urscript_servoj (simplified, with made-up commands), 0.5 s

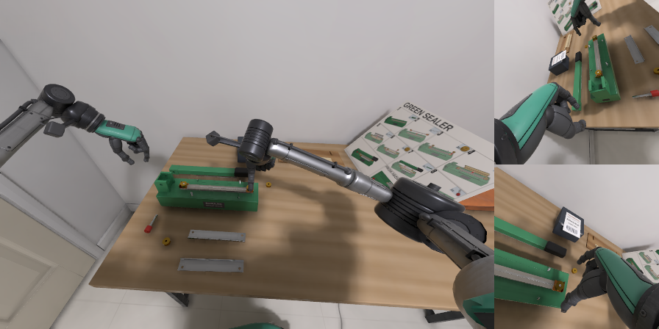R joints 66 35 -61 114 31 -107 83, 510 -112 122, -1 1 -100, 90 -43 -1, 60, tips 15 -6 124, 15 94 125, 6 43 74, -10 40 66, -21 39 59. L joints 78 37 -49 55 94 -89 -66, 616 254 143, 0 0 -100, -20 98 0, 14, tips 15 -26 124, 15 -67 126, 6 -44 75, -10 -40 66, -21 -39 60. Torso joints 231. Base. Head -10 33. Camera 149 -15 490, 74 -15 -66, -17 -98 2
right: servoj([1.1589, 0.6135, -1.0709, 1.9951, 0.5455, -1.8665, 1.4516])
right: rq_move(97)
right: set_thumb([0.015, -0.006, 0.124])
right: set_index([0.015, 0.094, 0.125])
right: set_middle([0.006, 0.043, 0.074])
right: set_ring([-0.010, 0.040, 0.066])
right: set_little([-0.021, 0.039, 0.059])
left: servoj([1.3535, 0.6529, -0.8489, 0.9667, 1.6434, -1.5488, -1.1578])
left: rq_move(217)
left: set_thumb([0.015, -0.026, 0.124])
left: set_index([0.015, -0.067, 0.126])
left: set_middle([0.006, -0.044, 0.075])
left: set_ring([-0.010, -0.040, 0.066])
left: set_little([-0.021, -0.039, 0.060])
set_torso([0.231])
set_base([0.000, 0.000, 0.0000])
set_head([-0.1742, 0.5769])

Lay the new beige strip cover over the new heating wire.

right: servoj([1.1090, 0.8263, -1.0030, 1.8949, 0.6175, -1.5670, 1.2676])
right: rq_move(156)
right: set_thumb([0.015, 0.008, 0.118])
right: set_index([0.016, 0.071, 0.108])
right: set_little([-0.021, 0.039, 0.060])
left: servoj([1.3540, 0.6524, -0.8492, 0.9658, 1.6431, -1.5490, -1.1580])
left: rq_move(216)
left: set_index([0.015, -0.068, 0.126])
left: set_middle([0.006, -0.044, 0.074])
left: set_ring([-0.010, -0.040, 0.067])
set_base([0.000, 0.000, 0.0002])
